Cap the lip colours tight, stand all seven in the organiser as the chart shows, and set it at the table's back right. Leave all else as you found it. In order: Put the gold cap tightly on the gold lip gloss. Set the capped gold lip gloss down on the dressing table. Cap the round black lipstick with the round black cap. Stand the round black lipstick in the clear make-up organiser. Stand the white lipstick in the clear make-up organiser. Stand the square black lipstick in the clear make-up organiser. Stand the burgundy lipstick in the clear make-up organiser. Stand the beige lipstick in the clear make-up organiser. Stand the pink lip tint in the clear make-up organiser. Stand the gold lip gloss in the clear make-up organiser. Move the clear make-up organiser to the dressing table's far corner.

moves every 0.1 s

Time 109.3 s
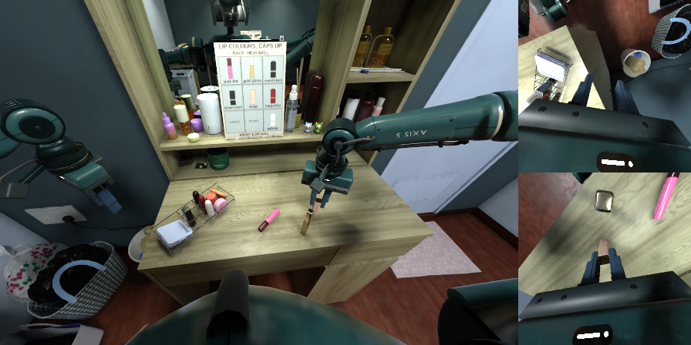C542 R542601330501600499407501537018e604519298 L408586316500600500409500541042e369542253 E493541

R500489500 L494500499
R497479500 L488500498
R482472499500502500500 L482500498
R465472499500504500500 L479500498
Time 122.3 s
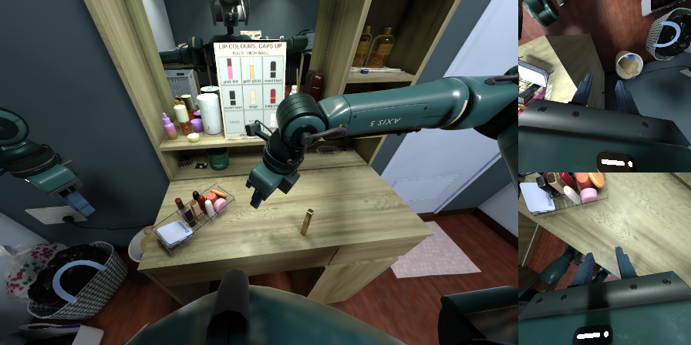C542 R504580318478597514561503579039e591521308 L393586314500600500409500541042e367542245 E493541

R568494489489507483500e533495478
R563496490490507485500e529496478
R542505493493505489500
R520514496496502494500
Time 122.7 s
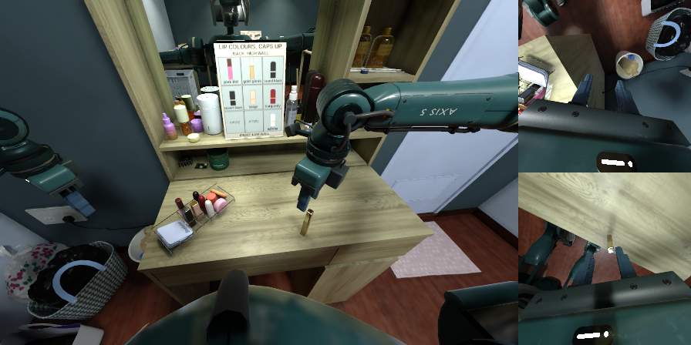C542 R528579314497600502569501573039e603521300 L393586314500600500409500541042e366542245 E493541

R507513499
hold
hold
R500500500
hold
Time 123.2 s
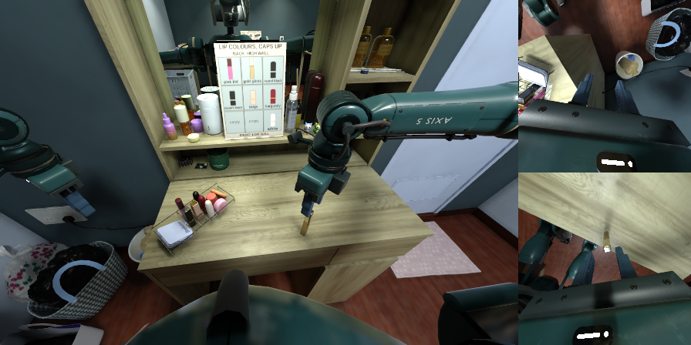C542 R530583314500600500569500573039e604522300 L393586314500600500409500541042e367542245 E493541

hold
R502508501500496500492
R503515502499493500500
R503518501499494500500
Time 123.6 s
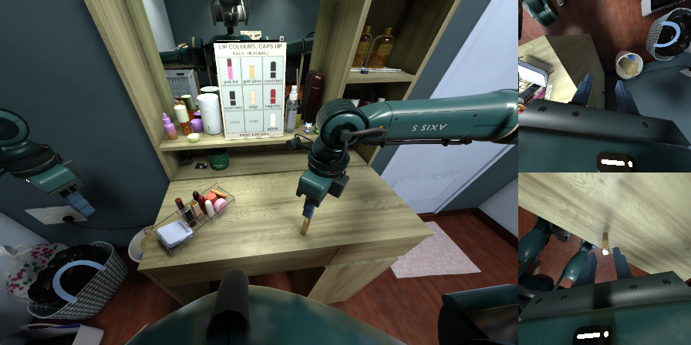C542 R531587314500600500564501577031e604524300 L393586314500600500409500541042e366542245 E493541

R501516501500497500500
R500514500
R500513500
R500508500
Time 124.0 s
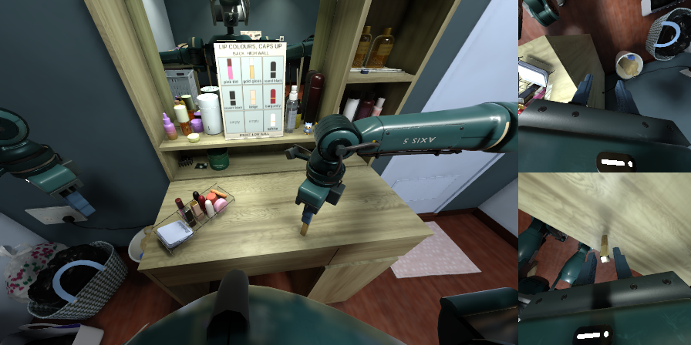C542 R531593314500600500563500578031e604527301 L393586314500600500409500541042e367542245 E493541

hold
R500500500
R500500500500500500469
hold
hold
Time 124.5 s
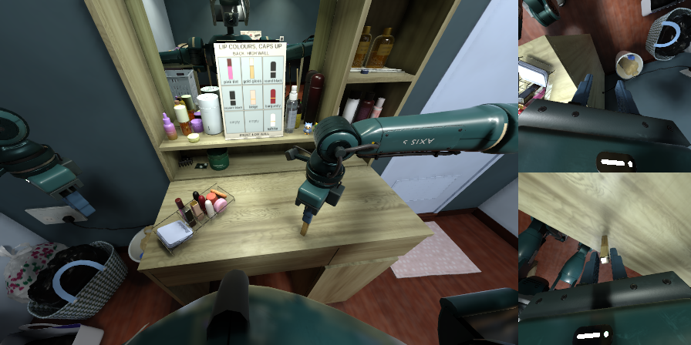C542 R531593314500600500563500578016e604527301 L393586314500600500409500541042e367542245 E493541

hold
hold
hold
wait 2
R500490500
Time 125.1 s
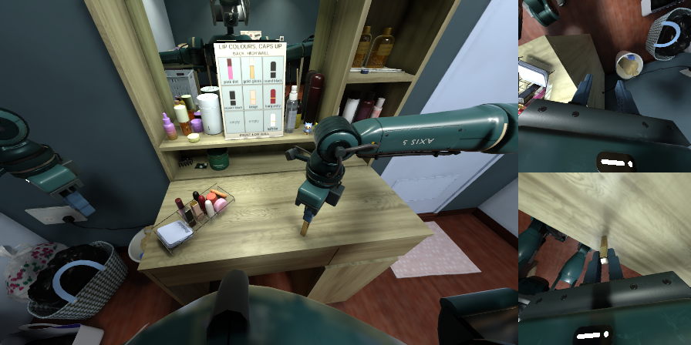C542 R531593314500600500563500578013e604527301 L393586314500600500409500541042e367542245 E493541

R498480500500498500500
R485472503500491500500
R469471507500483500500e470481516
R454477510500475499500e456481523
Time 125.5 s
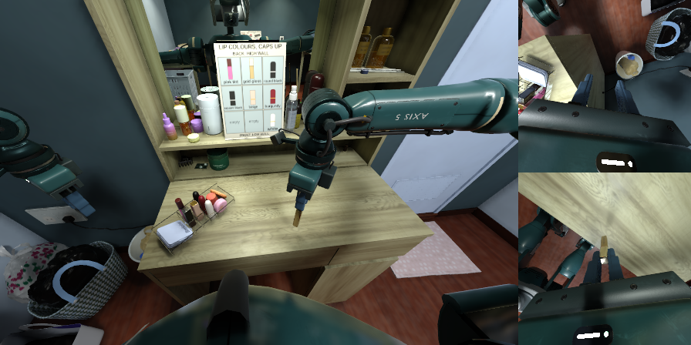C542 R522581316500600500548500587013e598522304 L393586314500600500409500541042e366542245 E493541

R446484511500471500500
R443487512500469500500
R442488512500468501500
R442488512500468501500
